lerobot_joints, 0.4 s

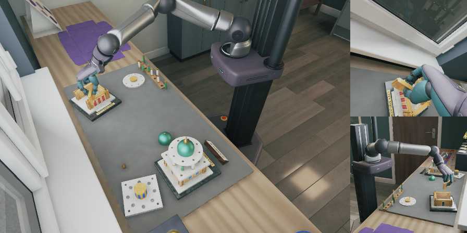R joints 28 74 76 71 -101 60 60, 743 63 138, 0 1 -100, 99 -16 0, 7, tips 15 36 124, 23 58 126, 6 58 125, -10 42 56, -22 42 51. Torso joints 657. Base. Camera 603 901 798, -18 -66 -73, -96 27 -1
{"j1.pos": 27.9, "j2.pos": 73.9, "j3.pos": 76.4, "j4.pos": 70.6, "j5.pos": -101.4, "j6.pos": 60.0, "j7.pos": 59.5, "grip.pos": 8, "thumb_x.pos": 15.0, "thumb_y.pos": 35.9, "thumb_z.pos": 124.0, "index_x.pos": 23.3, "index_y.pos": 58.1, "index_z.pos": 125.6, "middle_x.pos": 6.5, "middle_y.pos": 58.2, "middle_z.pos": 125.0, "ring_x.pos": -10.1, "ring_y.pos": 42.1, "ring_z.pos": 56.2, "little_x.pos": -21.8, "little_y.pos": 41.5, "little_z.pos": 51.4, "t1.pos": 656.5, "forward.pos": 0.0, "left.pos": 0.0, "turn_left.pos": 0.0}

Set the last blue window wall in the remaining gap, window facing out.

{"j1.pos": 31.7, "j2.pos": 78.8, "j3.pos": 83.1, "j4.pos": 63.0, "j5.pos": -91.6, "j6.pos": 53.4, "j7.pos": 25.6, "grip.pos": 0, "thumb_x.pos": 16.2, "thumb_y.pos": 49.3, "thumb_z.pos": 119.2, "index_x.pos": 22.1, "index_y.pos": 51.0, "index_z.pos": 123.3, "middle_x.pos": 6.0, "middle_y.pos": 51.4, "middle_z.pos": 122.1, "ring_x.pos": -10.6, "ring_y.pos": 41.6, "ring_z.pos": 56.6, "little_x.pos": -21.2, "little_y.pos": 40.6, "little_z.pos": 52.2, "t1.pos": 656.3, "forward.pos": 0.0, "left.pos": 0.0, "turn_left.pos": 0.0}
